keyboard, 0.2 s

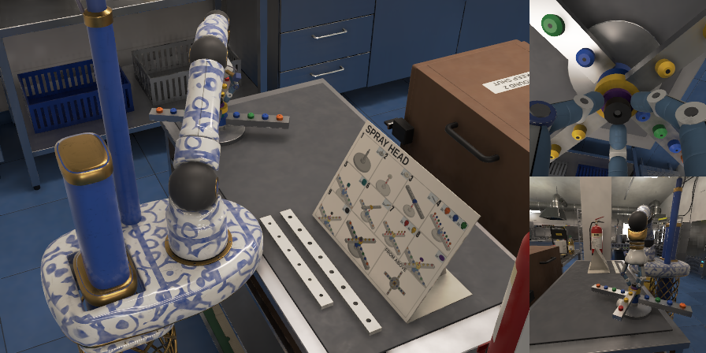R -145 1075 1783, -3 100 0, -98 -2 -21, 31, tips 0 -24 146, 20 12 146, -20 12 146. Base. Camera 1206, 0 61 79, 100 0 0

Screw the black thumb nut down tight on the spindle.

> q1
